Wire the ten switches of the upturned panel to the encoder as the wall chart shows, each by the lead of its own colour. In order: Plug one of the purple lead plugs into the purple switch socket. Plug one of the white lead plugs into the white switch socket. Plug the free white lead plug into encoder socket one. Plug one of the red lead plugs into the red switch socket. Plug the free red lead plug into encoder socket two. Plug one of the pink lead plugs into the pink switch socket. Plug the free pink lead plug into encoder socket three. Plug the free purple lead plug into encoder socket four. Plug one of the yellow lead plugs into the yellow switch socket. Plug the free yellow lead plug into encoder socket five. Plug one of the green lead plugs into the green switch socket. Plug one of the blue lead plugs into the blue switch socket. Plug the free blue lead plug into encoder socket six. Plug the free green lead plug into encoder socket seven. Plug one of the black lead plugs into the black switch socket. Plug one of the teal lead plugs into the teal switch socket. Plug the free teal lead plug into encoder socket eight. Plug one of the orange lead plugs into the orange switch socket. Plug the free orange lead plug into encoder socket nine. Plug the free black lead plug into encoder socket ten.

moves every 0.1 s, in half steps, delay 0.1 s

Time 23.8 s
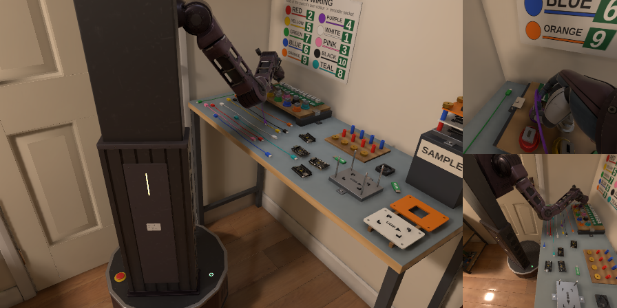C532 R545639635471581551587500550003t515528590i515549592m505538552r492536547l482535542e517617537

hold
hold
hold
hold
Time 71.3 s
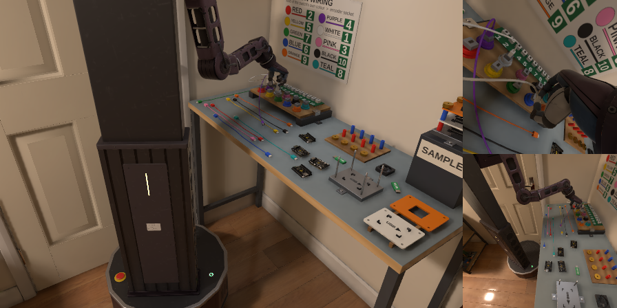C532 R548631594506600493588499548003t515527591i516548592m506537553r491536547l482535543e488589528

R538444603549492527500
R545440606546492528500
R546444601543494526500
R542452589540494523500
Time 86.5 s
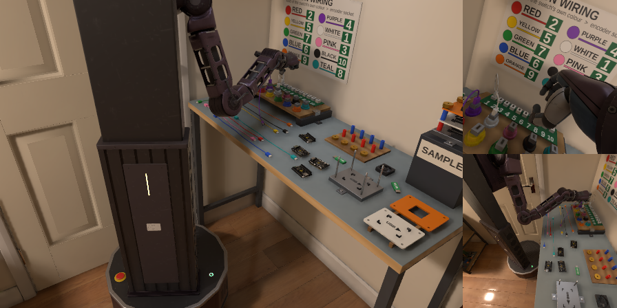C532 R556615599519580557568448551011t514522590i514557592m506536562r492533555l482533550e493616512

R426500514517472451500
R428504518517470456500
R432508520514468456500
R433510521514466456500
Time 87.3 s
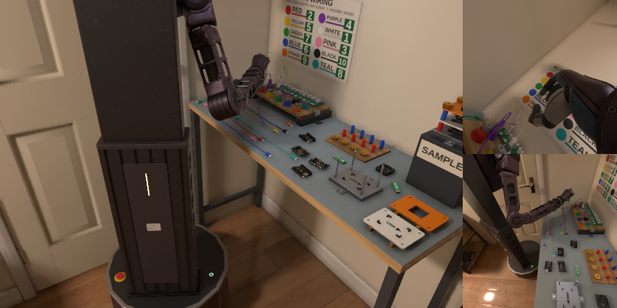C532 R529616605533548581499414551011t514522590i514557592m506536562r492533555l482533550e496608495

R441518517500462458500
R442520516497460459500
R444520514494460459500
R446522514493460458500
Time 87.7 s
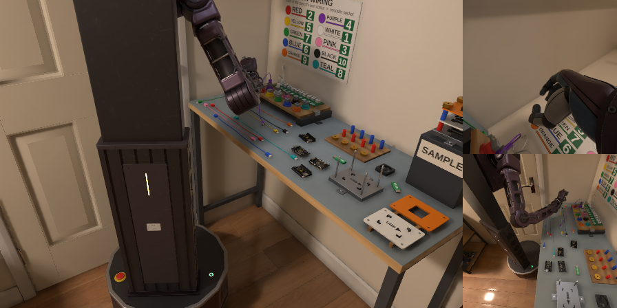C532 R517619609523539589462420546011t514522590i514557592m506536562r492533555l482533550e509602496

R446522511493460458500
R447524509492460460500
R450524509491460461500
R450524509488460462500
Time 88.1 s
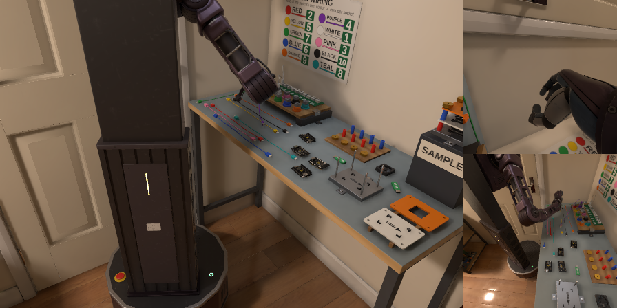C532 R506624611510539592430437534011t514522590i514557592m506536562r492533555l482533550e523595502

R451526507488460462500
R450528504488458462500
R452530503488456465500
R454534502487456466500
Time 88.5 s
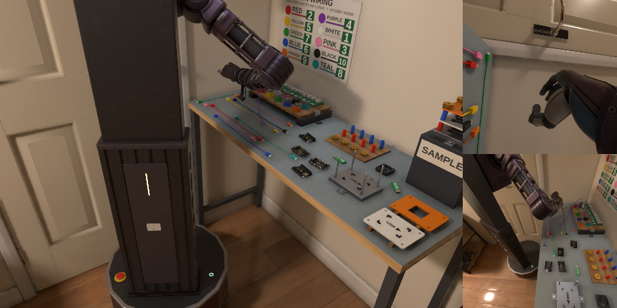C532 R496629612496545589409461515011t514522590i514557592m506536562r492533555l482533550e535587514

R456538500487456466500
R457542502487456466500
R461546499489456468500
R466550500488458469500
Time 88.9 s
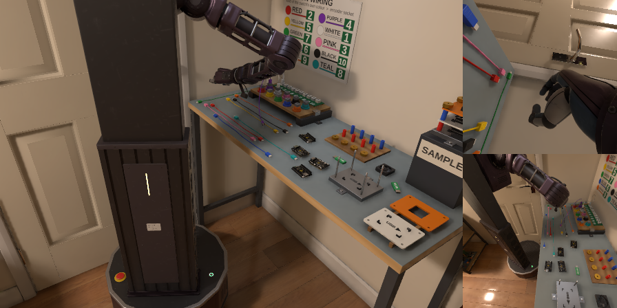C532 R487637612481555582402484488011t514522590i514557592m506536562r492533555l482533550e542578531

R471556499490466476500
R477558498492476484500
R483554496
R488544496
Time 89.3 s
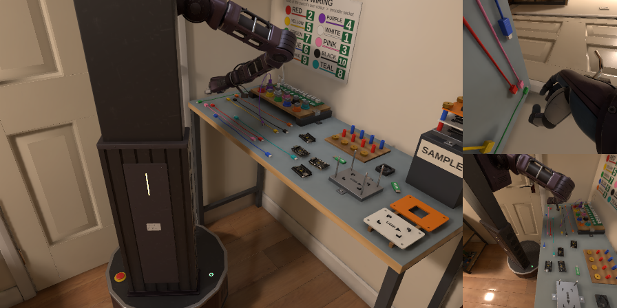C532 R481649612473563573406499466011t514522590i514557592m506536562r492533555l482533550e541579544

R494526498
R496510499
hold
hold
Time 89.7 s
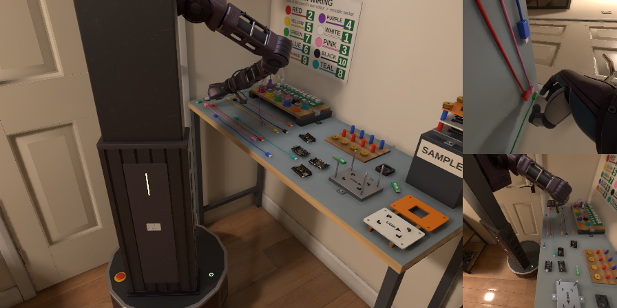C532 R480655611472564572407499464011t514522590i514557592m506536562r492533555l482533550e538583545

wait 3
R500498500
hold
hold
R497500500
hold
hold
R498512499
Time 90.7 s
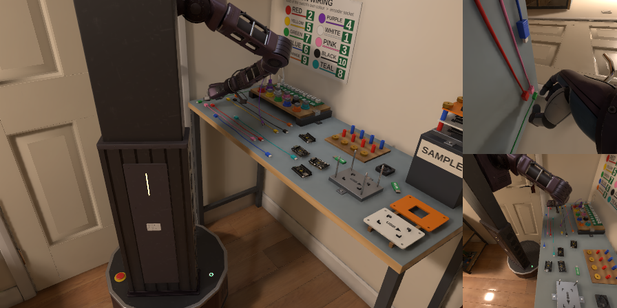C532 R480655611472564572407499464011t514522590i514557592m506536562r492533555l482533550e538583545

R497522498501500498500
R497528498
R496524499
R494514498
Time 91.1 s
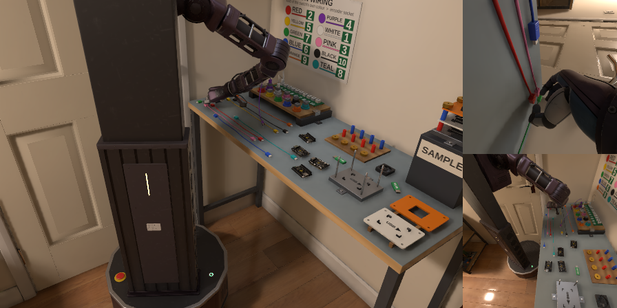C532 R480659611473564572407500464011t514522590i514557592m506536562r492533555l482533550e536586545

R489506495
R487500491
R485500490
R489500492
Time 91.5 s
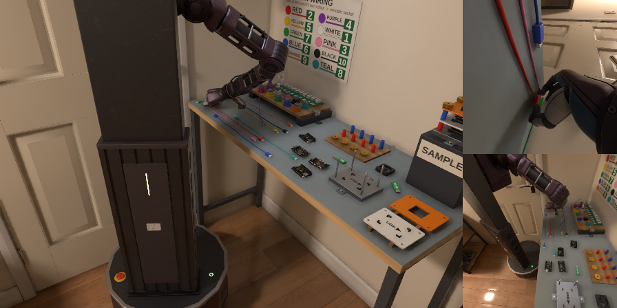C532 R478660610473564572407500464011t514522590i514557592m506536562r492533555l482533550e535587545

R489502495
R494504498
R498506499
R500506500
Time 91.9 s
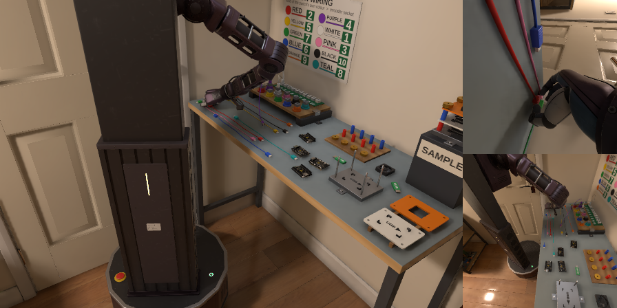C532 R476661609473564572407500464011t514522590i514556591m506536562r492533555l482533550e535588545

hold
hold
R499504502t500504500i500495500
hold
Rt500504500
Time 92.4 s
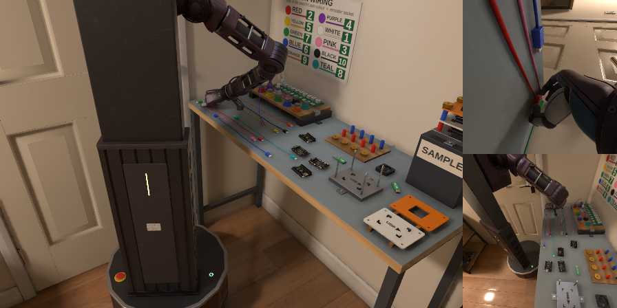C532 R476661609472564572407500464011t514523590i514556591m506536562r492533555l482533550e535588544

Ri501495500
Rt500502500i501495500
Ri501495500
Rt500500499i500497498
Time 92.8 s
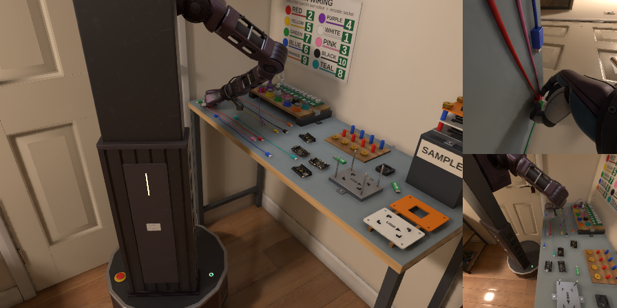C532 R476661609472564572407500464005t514527590i515553592m506536562r492533555l482533550e535588544

Rt501507496i502490495m500500498r500501499l500500499
Rt502514492i504484490m500500497r500500498l501500498
Rt502516491i504483490r500500497
Rm500500497l501500498
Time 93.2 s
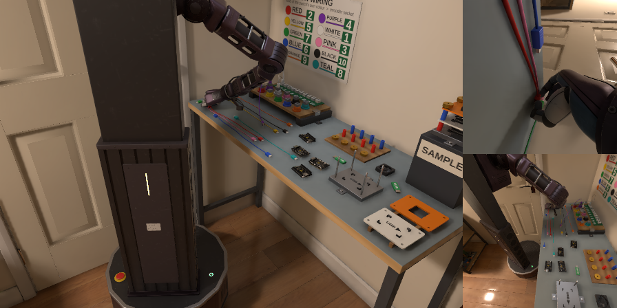C532 R476661609472564572407500464002t515529589i515551591m506536560r492534554l482533549e535588544

Ri504483490m500500497r500500498l500500498
Rr500500498
Rt502515492i504482490m500500497r500500498l500500498
hold
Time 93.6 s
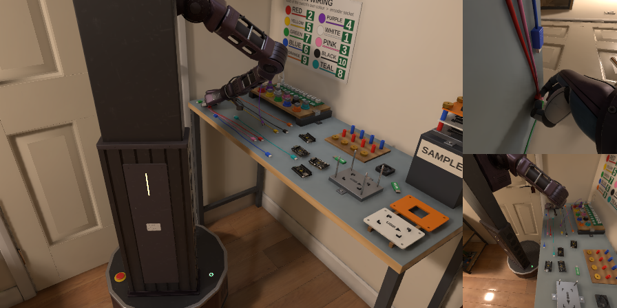C532 R476661609472564572407500464001t515530589i515552591m506536557r492533551l482533546e535588544

Ri504482489m500500497r500500498l500501498
R502502504498500499500
R504490505496506502500
R507476507494512508500t501516491i504481489m500501499r499501499l500501499
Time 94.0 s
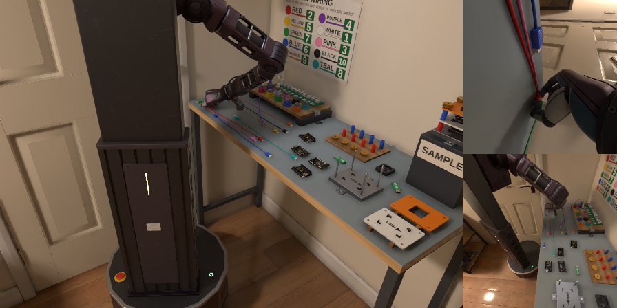C532 R476661609472564571407499465001t516530590i515551592m506536554r492533549l482534544e535588545

R512462511489522519500t501515492i504483490
R518456513485532528500t500510495i502488493m500501499r500501499l500501499
R524458517482538532500t500507496i502491495m500501499r500501499l500501499
R529462521481540533500t500509495i502489494
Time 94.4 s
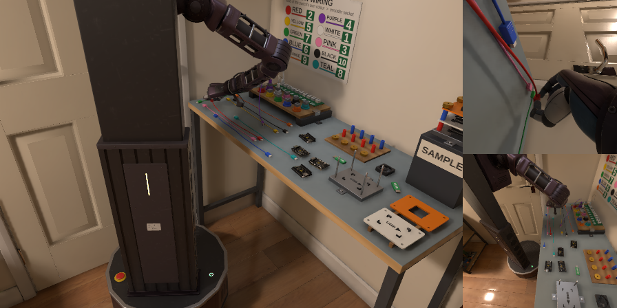C532 R480653611475567570403483482002t516529590i515550592m506538553r492534548l482535543e537585542

R532464525480542532500t501511494i503487492r500501499
R533466523480542532500t501513493i503486491r500501499
R533468523480542532500t501512494i503487492
R534472521481542533500t500513493i503486491r499501500
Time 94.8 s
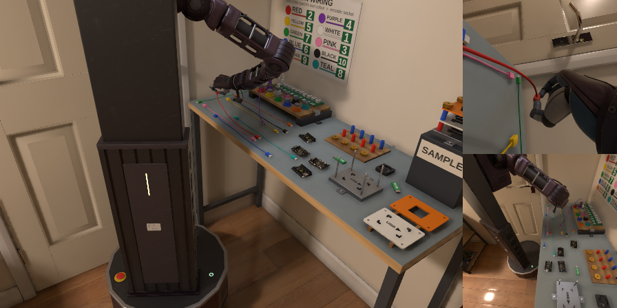C532 R487646616479572567409461514003t516529590i515550592m506538552r492535547l482536543e539584537

R534474521482544532500t501515492i504485490
R533474519481544531500t501517490i504483488
R532474518481544531500i504482488
R533474519481544531500
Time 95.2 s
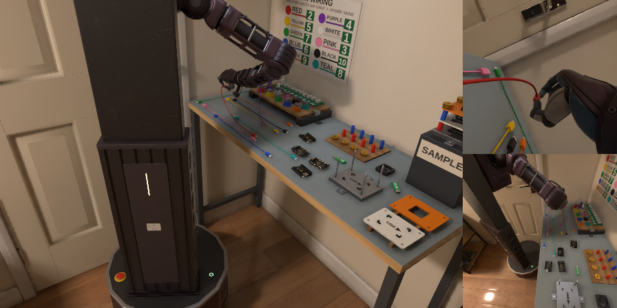C532 R494641620482576562429447545003t516529590i515550592m506538552r491536547l482536543e539584531

R533478516482544529500t501516491i504484489
R532478513482544529500t501515492i503485490
R535482510484546530500t501516491i504484489
R533484509486546530500t501517490i504482488
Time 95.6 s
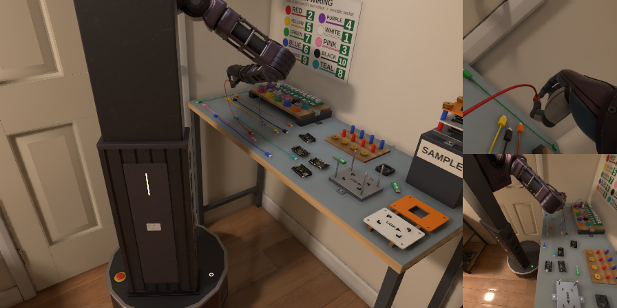C532 R501637622484581557458442570003t516529590i515550592m506538552r491536547l482536543e537587525

R534486507486546530500
R535486505486544530500
R538490505487544532500
R539494503489546534500t501516491i503484489
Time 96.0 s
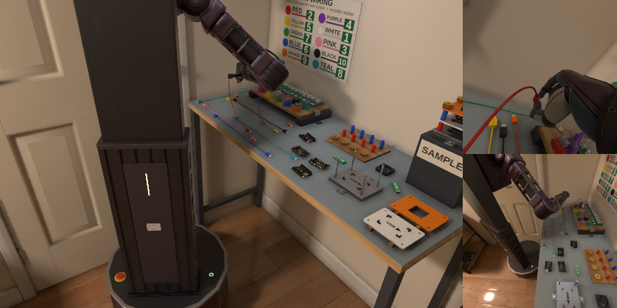C532 R509634623483583553496445584003t516529590i515550592m506538552r491536547l482536543e531593518

R540496502489546534500t502517490i504483488
R542496500489544534500t502517489
R543498501490544532500
R548502502489544534500e462530505
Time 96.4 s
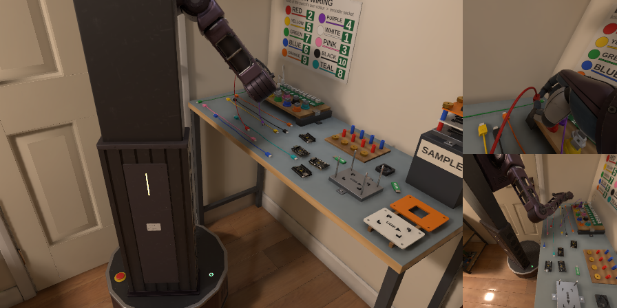C532 R517633623479583552534456583003t516529590i515550592m506538552r491536547l482536543e522601515

R549504500489544534500e468526511
R550506499490542535500
R549508500490542535500
R548510502490542535500t500516491i503484489
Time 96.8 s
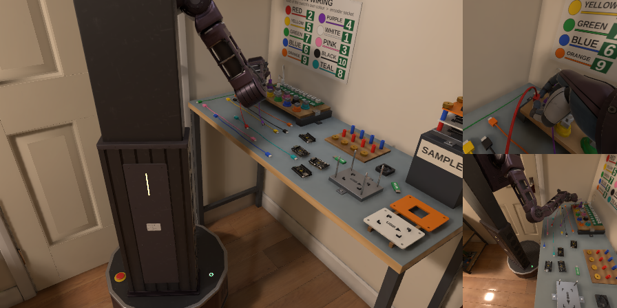C532 R528634623475581553566474570002t516529590i515550592m506538552r491536547l482536543e515607516

R542512503490538532500t501517490i504483488
R537516504492532526500t501517489
R526522508494518515500
R516526512498508506500t500514492i503485491
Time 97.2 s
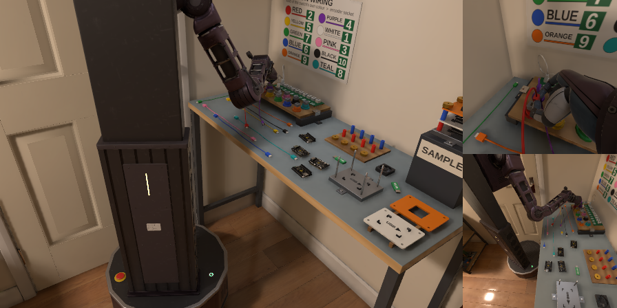C532 R536637624471579555585494553002t516529590i515550592m506538552r491536547l482536543e511610522

R509518509t499509495i502489494r500501499
Rt499509496i502490495
Rt500509496
hold
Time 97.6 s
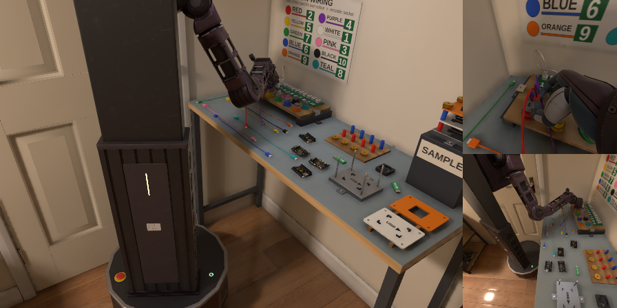C532 R538640625471578555586496552003t515529590i515550593m506538552r491537546l482536543e510611524

hold
R496502502503498507500
R497504505506496512500
R493502510506494512500
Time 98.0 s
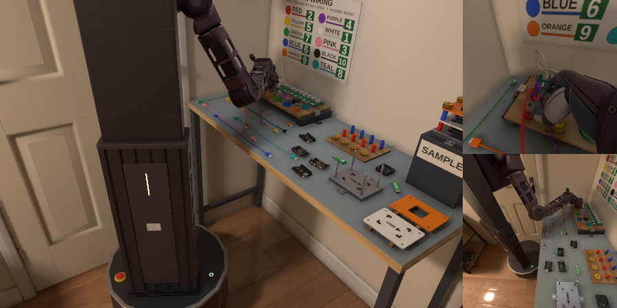C532 R537640626468577556585497552003t515529591i515550593m506538552r491537546l482536542e511611524

R489500512504496508500
R488498514
R490500510500500503500
R494500505
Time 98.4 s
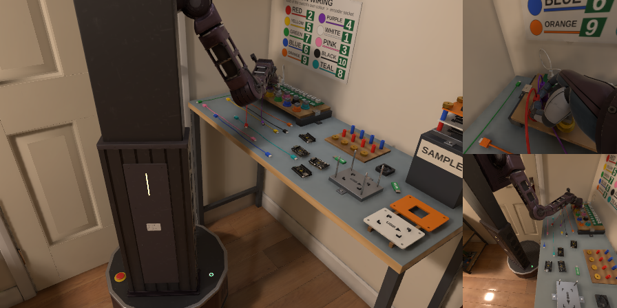C532 R536641628463574557584500554003t515529591i515550593m506538552r491537546l482536542e512610525

R496500502
hold
hold
R497502500498502499500
R498504499497504500500
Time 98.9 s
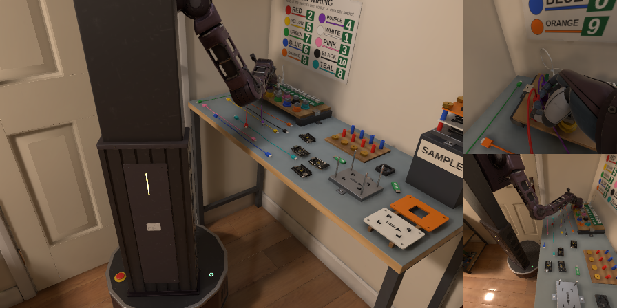C532 R535641628463574557584501554003t515529591i515550593m506538552r491537546l482536542e512610526

R498504499497502500500
R497506500498496499500
R497506500497492498500
R499506502497488498500t500510495i502489494
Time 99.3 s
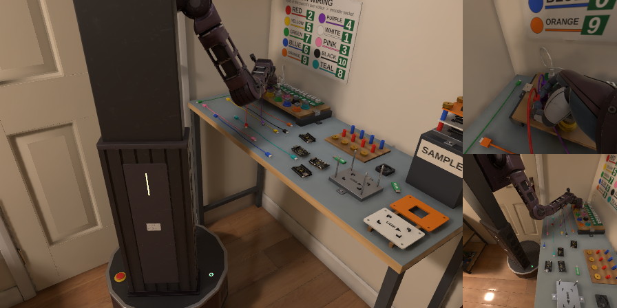C532 R535641628463574556584501554003t515529590i515550593m506538552r491537546l482536542e511610526

R499506502497488498500t500512494i502487492
R499506502495488497500t501514493i503486491
R498506503494494498500t501515492i502484490
R496506502494500498500t502517491i501483489
